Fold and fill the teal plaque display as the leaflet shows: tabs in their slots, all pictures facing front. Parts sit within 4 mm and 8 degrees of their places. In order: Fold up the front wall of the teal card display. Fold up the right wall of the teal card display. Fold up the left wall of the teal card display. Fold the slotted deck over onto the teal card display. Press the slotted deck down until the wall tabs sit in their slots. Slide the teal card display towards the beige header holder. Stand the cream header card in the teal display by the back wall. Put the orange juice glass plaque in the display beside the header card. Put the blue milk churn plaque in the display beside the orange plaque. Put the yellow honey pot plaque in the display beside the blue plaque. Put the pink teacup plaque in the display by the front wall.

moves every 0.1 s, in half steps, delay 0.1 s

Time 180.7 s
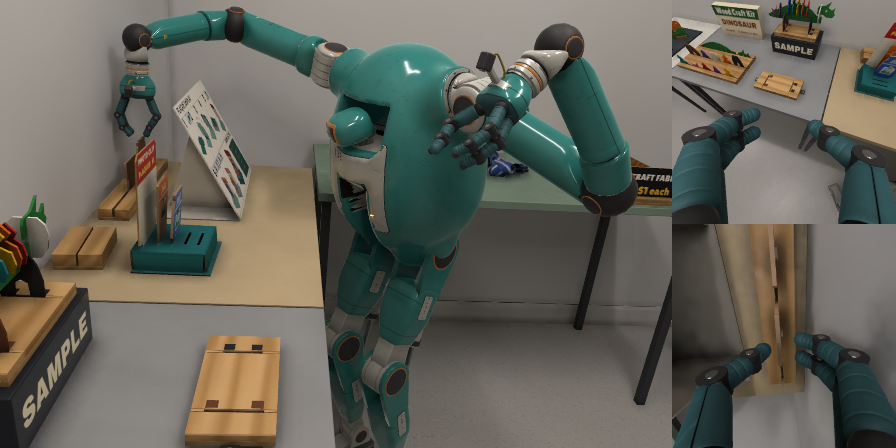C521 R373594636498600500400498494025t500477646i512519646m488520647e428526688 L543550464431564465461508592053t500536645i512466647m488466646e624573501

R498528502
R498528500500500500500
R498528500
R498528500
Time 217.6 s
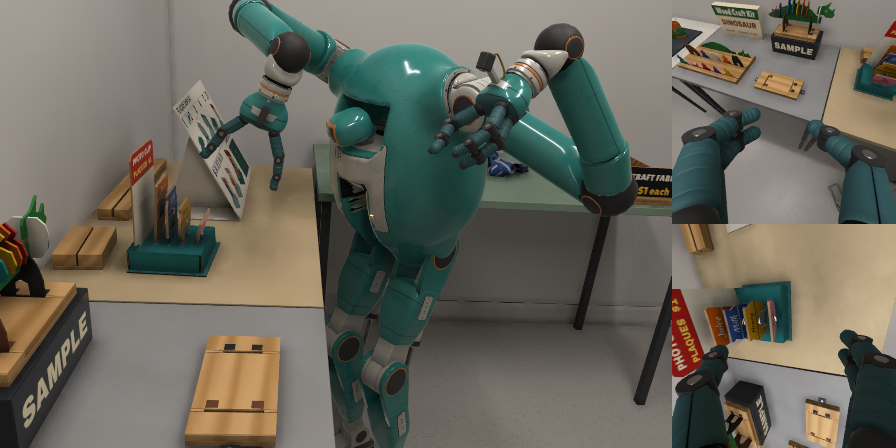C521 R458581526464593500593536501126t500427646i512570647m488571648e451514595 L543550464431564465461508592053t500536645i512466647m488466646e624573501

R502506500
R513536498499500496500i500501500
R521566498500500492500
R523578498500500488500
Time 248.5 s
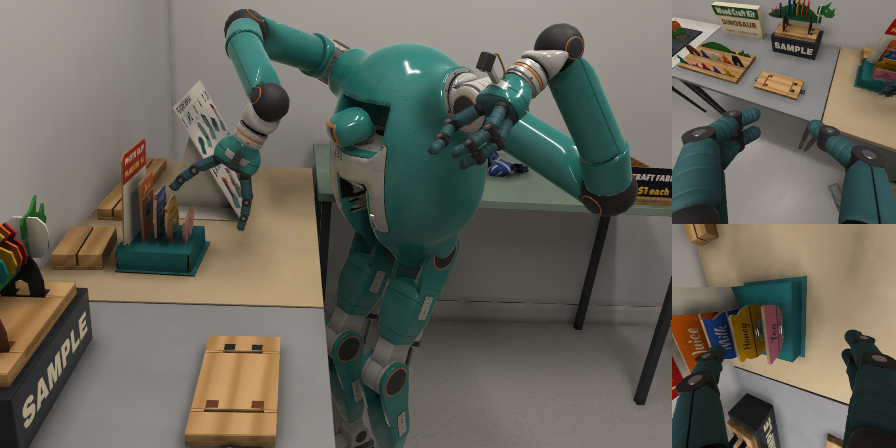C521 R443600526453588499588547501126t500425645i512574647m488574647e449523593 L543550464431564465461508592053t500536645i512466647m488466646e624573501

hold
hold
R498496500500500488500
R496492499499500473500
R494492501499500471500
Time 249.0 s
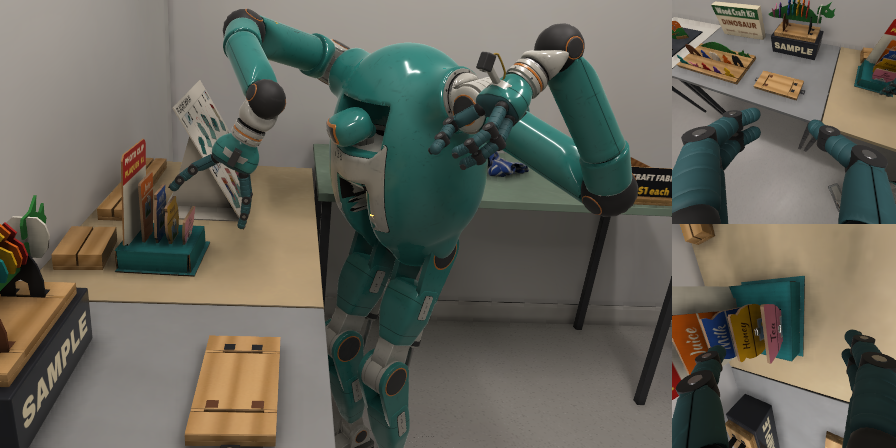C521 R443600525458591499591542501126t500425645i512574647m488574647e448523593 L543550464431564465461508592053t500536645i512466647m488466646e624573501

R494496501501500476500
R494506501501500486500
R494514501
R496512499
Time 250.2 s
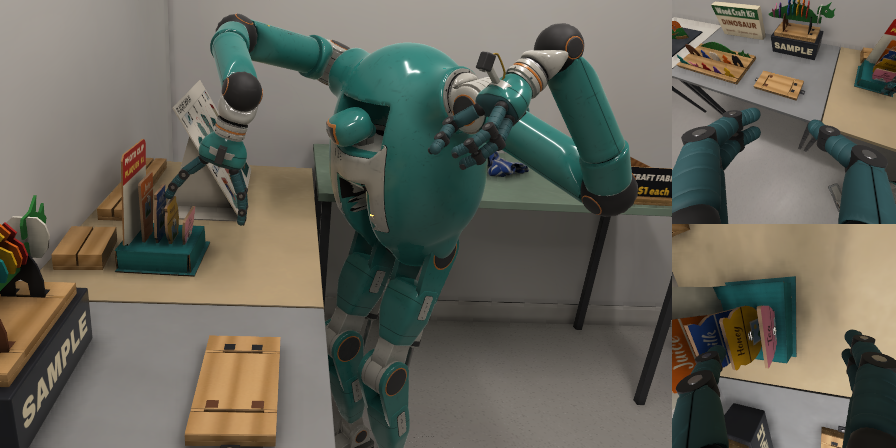C521 R441601526472596499596528501126t500425645i512574647m488574647e443526597 L543550464431564465461508592053t500536645i512466647m488466646e624573501

R500504500
hold
R500502500
R500502500
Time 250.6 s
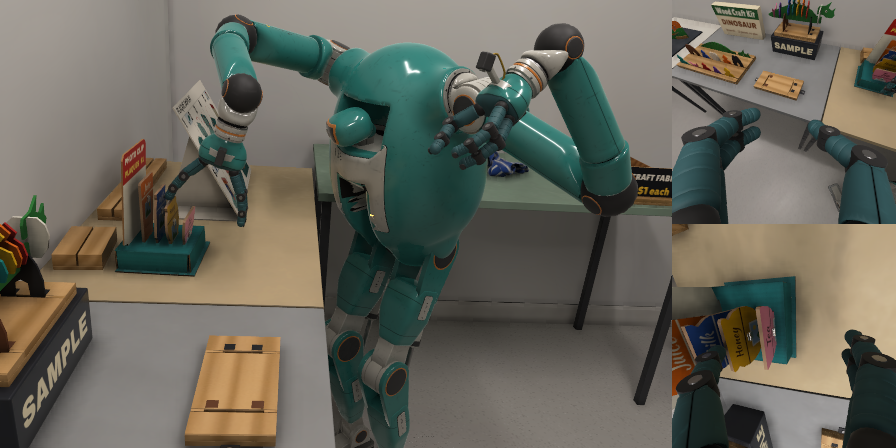C521 R441602526472596500596528501126t500425645i512574647m488574647e443526597 L543550464431564465461508592053t500536645i512466647m488466646e624573501

R500502500
R500502500
R500502500
R500502500
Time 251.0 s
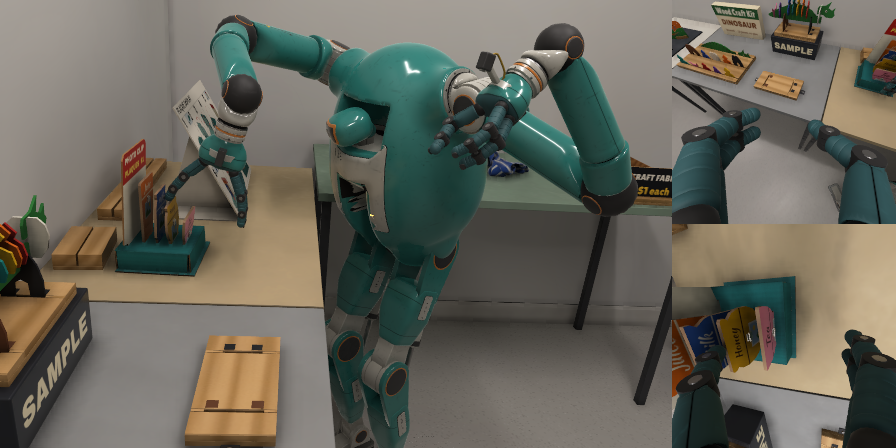C521 R441602526472596500596528501126t500425645i512574647m488574647e443527597 L543550464431564465461508592053t500536645i512466647m488466646e624573501

R500502500
R500502500
R500502500
R500504500
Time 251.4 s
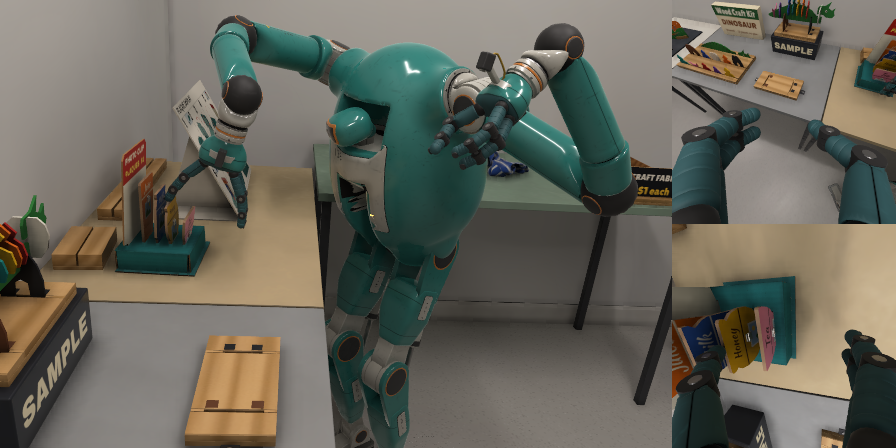C521 R441603526472596499596528501126t500425645i512574647m488574647e443527597 L543550464431564465461508592053t500536645i512466647m488466646e624573501

hold
R500500500
hold
hold
Rt500501501
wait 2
R500500500t500502501
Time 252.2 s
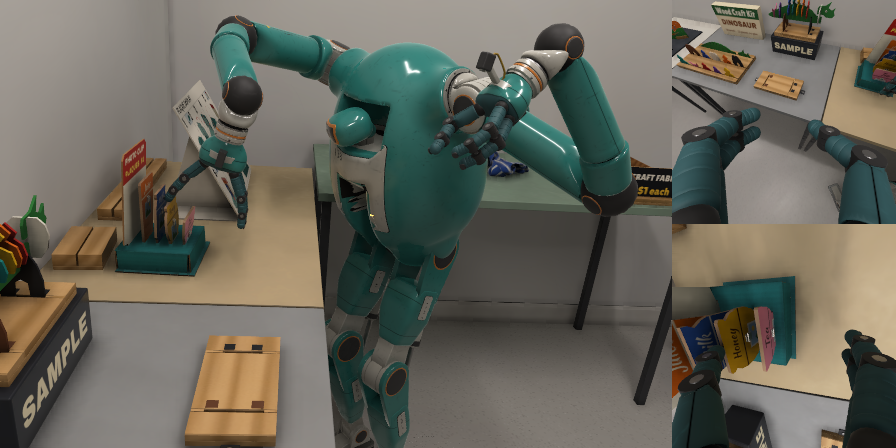C521 R442603526472596499596528501126t500424646i512574647m488574647e443527597 L543550464431564465461508592053t500536645i512466647m488466646e624573501

R502500500
R504500499
R504500499
R504500501t500502500
R506502501
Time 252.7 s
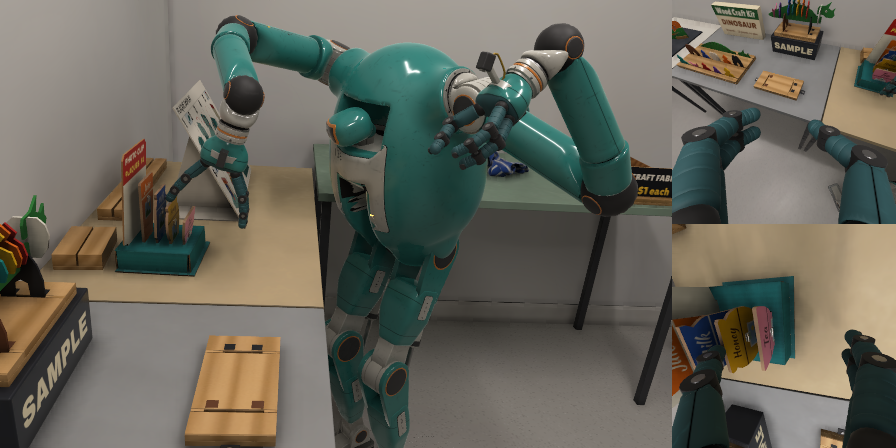C521 R442603526472596500596528501126t500425646i512574647m488574647e443527596 L543550464431564465461508592053t500536645i512466647m488466646e624573501

hold
R504500499
R504500499
hold
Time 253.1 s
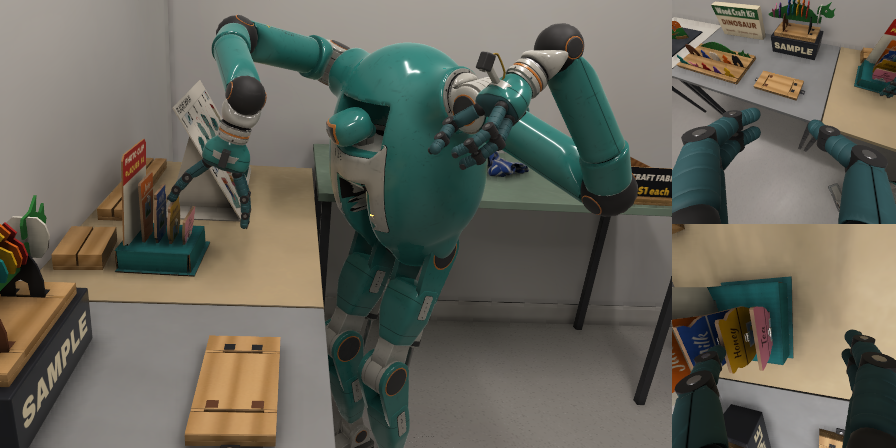C521 R443603526472596499596528501126t500425645i512574647m488574647e443527596 L543550464431564465461508592053t500536645i512466647m488466646e624573501

hold
hold
R500498500t500501501
R500494500
R500488500
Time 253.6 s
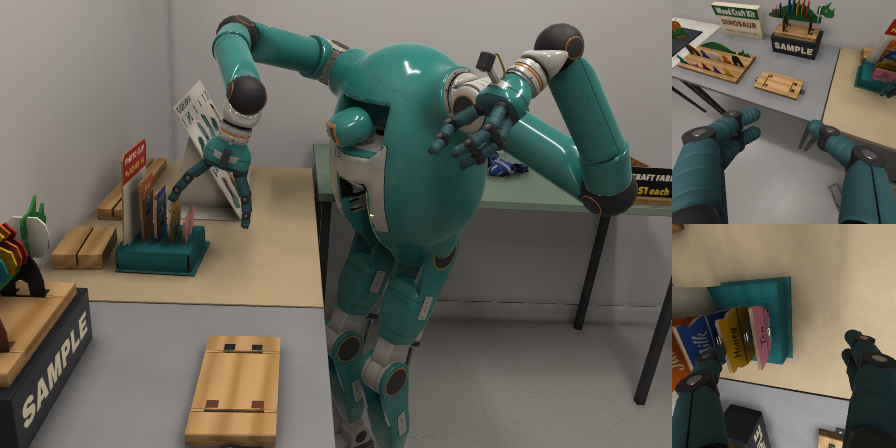C521 R443602526472596500596528501126t500425646i512574647m488574647e444527596 L543550464431564465461508592053t500536645i512466647m488466646e624573501

R506486501t500499500
R535494501
R561508500
R561522500
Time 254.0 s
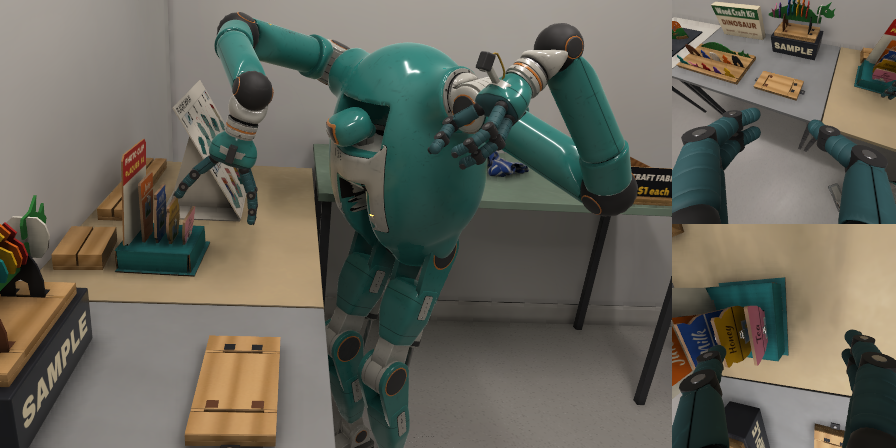C521 R448601526472596499596528501126t500425646i512574647m488574647e444525596 L543550464431564465461508592053t500536645i512466647m488466646e624573501

R541532500
R520542500
R506544499
R500540500
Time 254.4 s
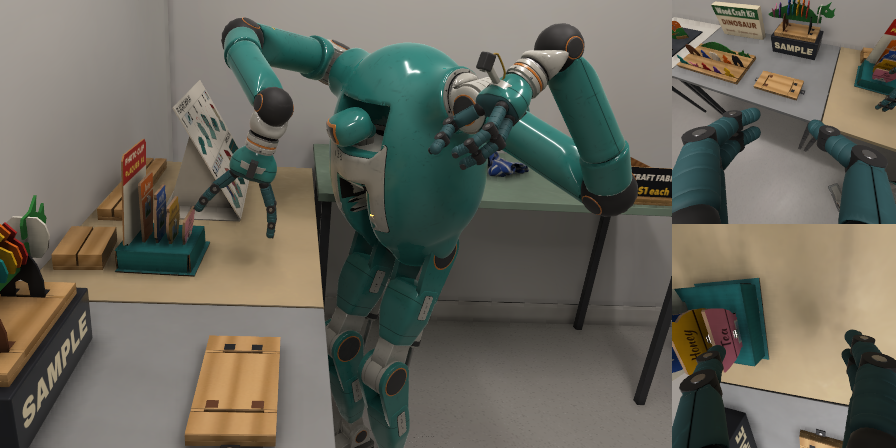C521 R456608526472596500596528501126t500425646i512574647m488574647e447528593 L543550464431564465461508592053t500536645i512466647m488466646e624573501

R494530501
R494516501
hold
hold
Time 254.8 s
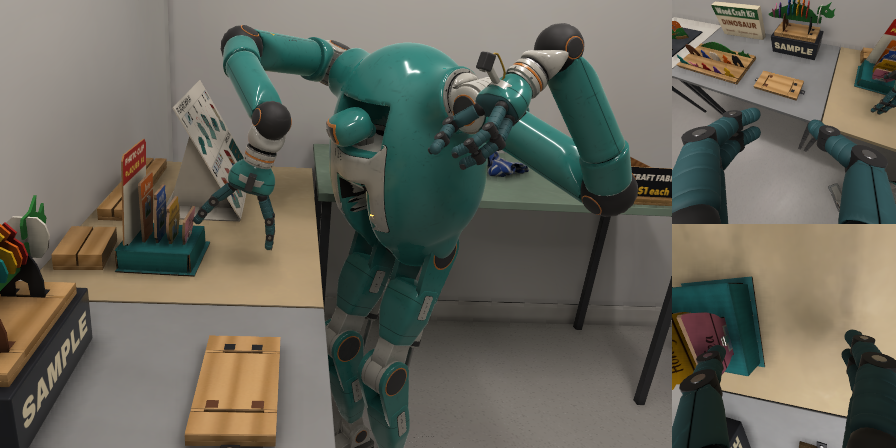C521 R455613526472596500596528501126t500425646i512574647m488574647e447531592 L543550464431564465461508592053t500536645i512466647m488466646e624573501

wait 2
R494502499
R490504500
R489502502
R492498500
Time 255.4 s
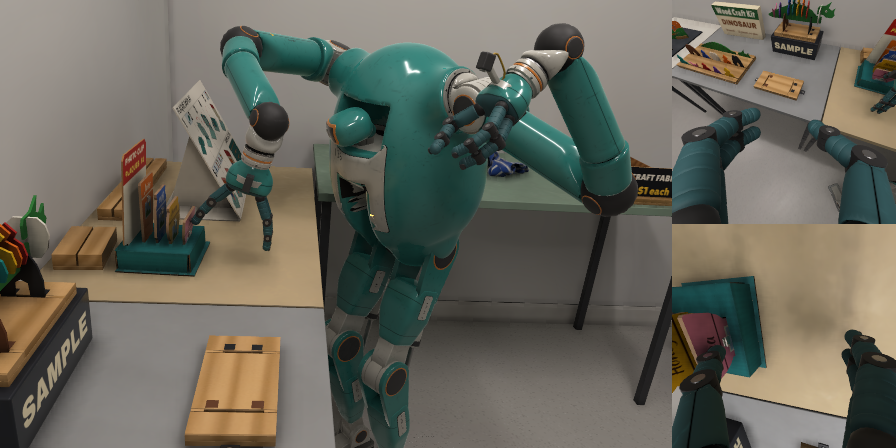C521 R454614526472596500596528501126t500425646i512574647m488574647e447532592 L543550464431564465461508592053t500536645i512466647m488466646e624573501

R496496499
R498496500
R498494500
R498494500
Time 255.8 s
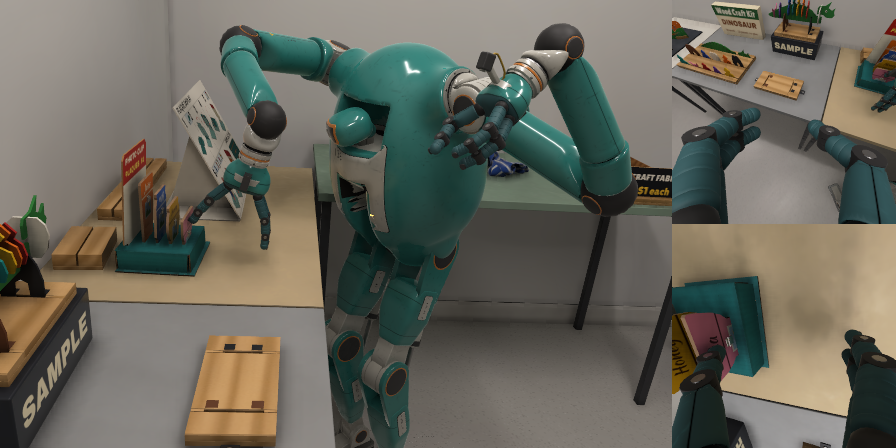C521 R453613526472596500596528501126t500425646i512574647m488574647e446532592 L543550464431564465461508592053t500536645i512466647m488466646e624573501

R498494500
R498494500
hold
hold
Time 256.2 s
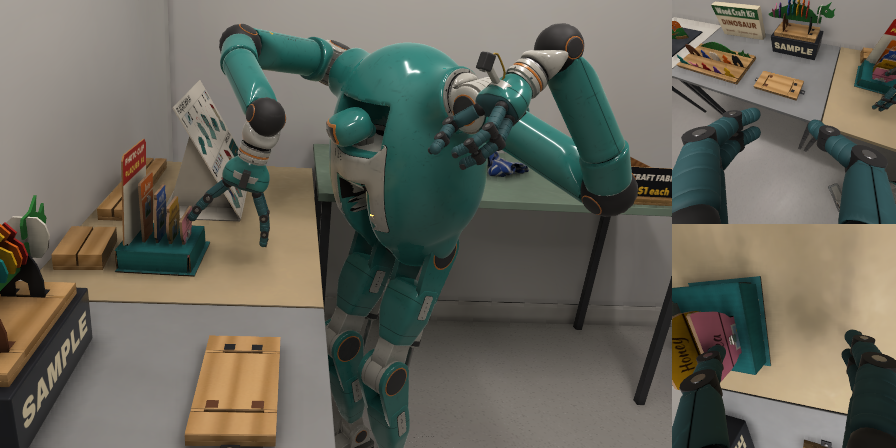C521 R453612526472596500596528501126t500425646i512574647m488574647e446531593 L543550464431564465461508592053t500536645i512466647m488466646e624573501

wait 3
R510494500
R520486500
R531468500500500502500
R536448501
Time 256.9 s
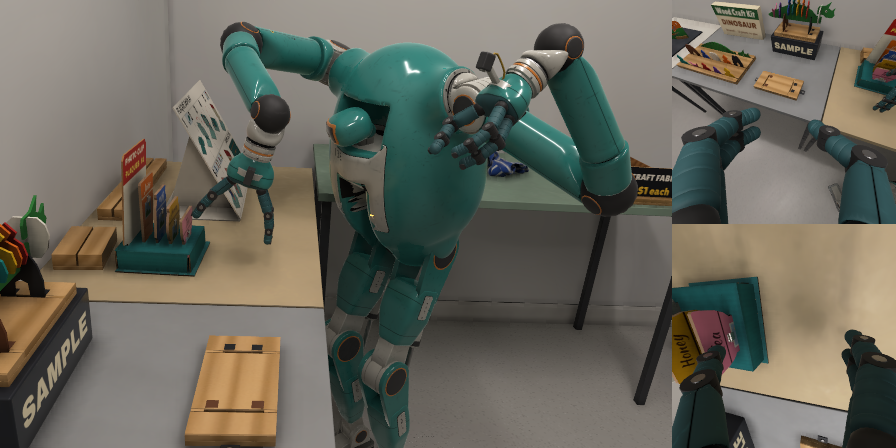C521 R456610526472596499596528501126t500425646i512574647m488574647e447530592 L543550464431564465461508592053t500536645i512466647m488466646e624573501

R538428501499500504500
R539416499501500506500
R539410499500500508500
R539416499501500506500
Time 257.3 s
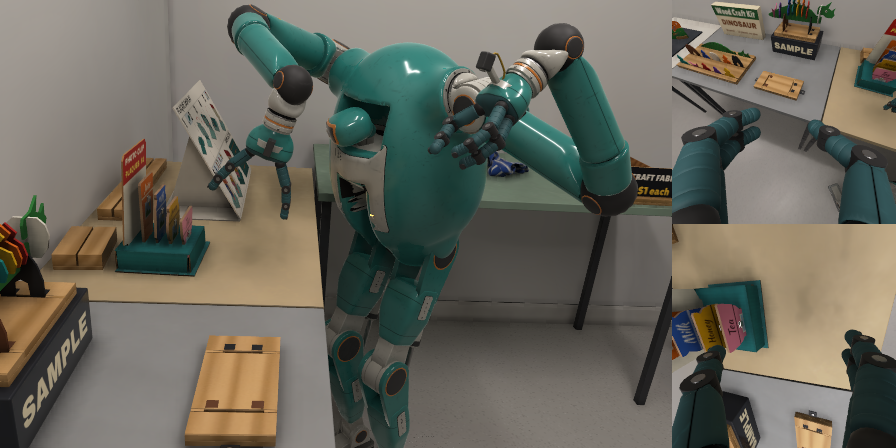C521 R464593526468595499595532501126t500425646i512574647m488574647e451521592 L543550464431564465461508592053t500536645i512466647m488466646e624573501

R524450501
R506484499
hold
hold
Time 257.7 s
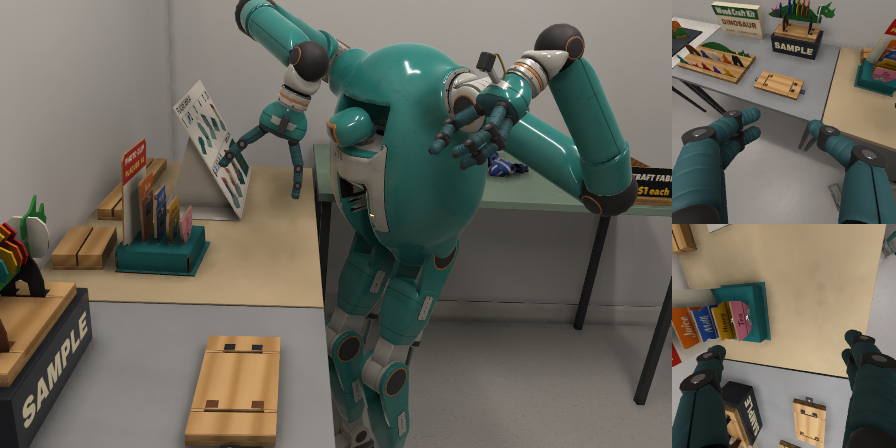C521 R468584526466594500594534501126t500425646i512574647m488574647e455514592 L543550464431564465461508592053t500536645i512466647m488466646e624573501

hold
hold
hold
hold
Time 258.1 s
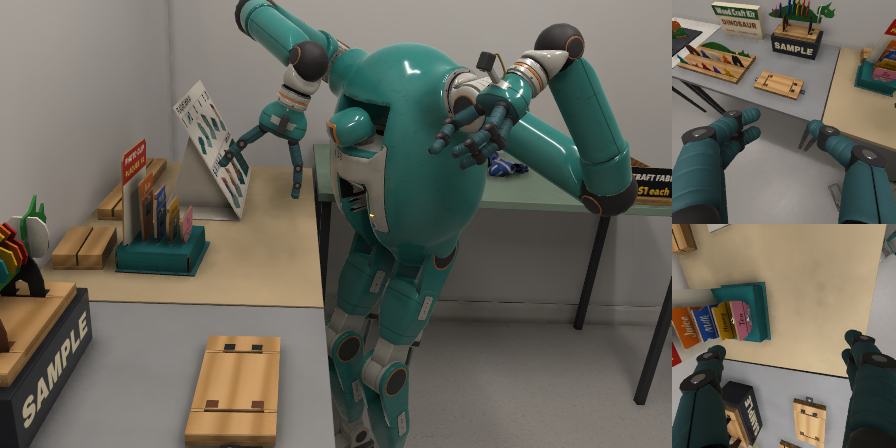C521 R468584526466594500594534501126t500425646i512574647m488574647e455514592 L543550464431564465461508592053t500536645i512466647m488466646e624573501

hold
hold
hold
hold
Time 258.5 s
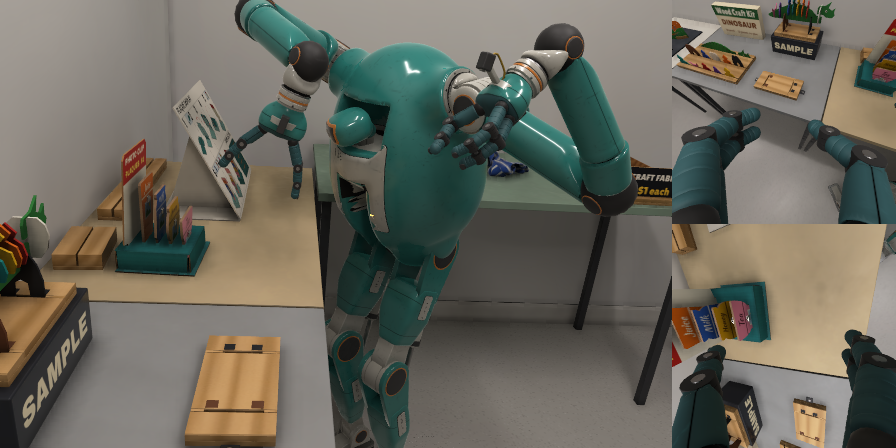C521 R468584526466594500594534501126t500425646i512574647m488574647e455514592 L543550464431564465461508592053t500536645i512466647m488466646e624573501

hold
hold
hold
hold
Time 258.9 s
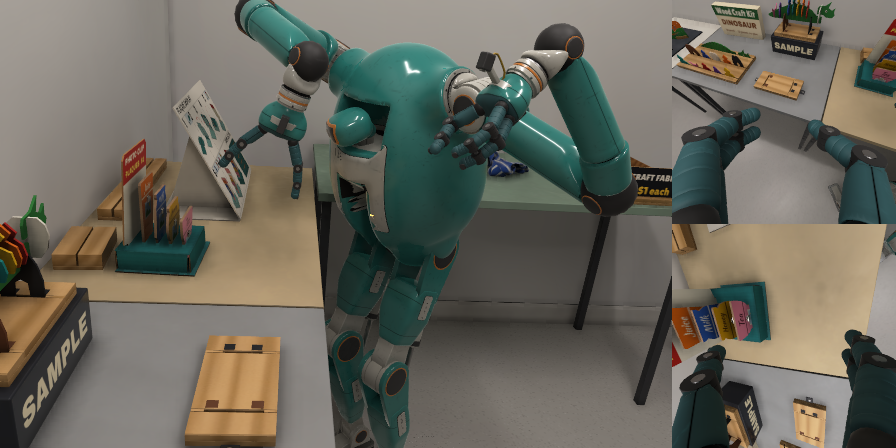C521 R468584526466594500594534501126t500425646i512574647m488574647e455514592 L543550464431564465461508592053t500536645i512466647m488466646e624573501

hold
